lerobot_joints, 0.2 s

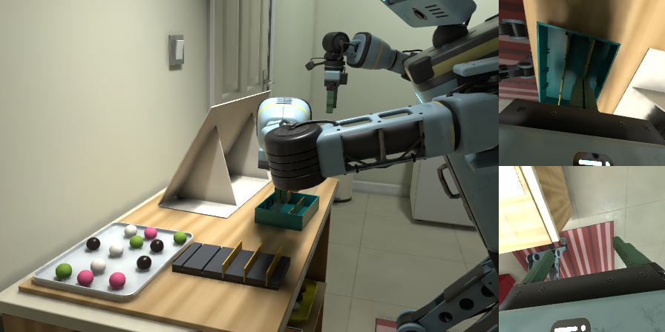R joints 148 83 -103 112 -81 104 -150, 402 -459 215, -1 -1 -100, 0 -100 1, 110. L joints 104 21 -82 103 77 -96 163, 459 47 56, 0 0 -100, 99 -13 0, 1. Torso joints 387. Base. Camera 261 1066 423, 26 -93 -27, -96 -27 2
{"right_j1.pos": 147.6, "right_j2.pos": 83.4, "right_j3.pos": -102.5, "right_j4.pos": 112.2, "right_j5.pos": -80.7, "right_j6.pos": 104.4, "right_j7.pos": -150.4, "right_grip.pos": 100, "left_j1.pos": 103.8, "left_j2.pos": 21.2, "left_j3.pos": -81.9, "left_j4.pos": 103.2, "left_j5.pos": 77.3, "left_j6.pos": -95.7, "left_j7.pos": 163.0, "left_grip.pos": 1, "t1.pos": 386.7, "forward.pos": 0.0, "left.pos": 0.0, "turn_left.pos": 0.0}

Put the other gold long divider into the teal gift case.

{"right_j1.pos": 147.6, "right_j2.pos": 83.4, "right_j3.pos": -102.5, "right_j4.pos": 112.2, "right_j5.pos": -80.7, "right_j6.pos": 104.4, "right_j7.pos": -150.4, "right_grip.pos": 100, "left_j1.pos": 103.3, "left_j2.pos": 21.2, "left_j3.pos": -82.2, "left_j4.pos": 103.0, "left_j5.pos": 76.7, "left_j6.pos": -95.2, "left_j7.pos": 162.8, "left_grip.pos": 0, "t1.pos": 386.7, "forward.pos": 0.0, "left.pos": 0.0, "turn_left.pos": 0.0}
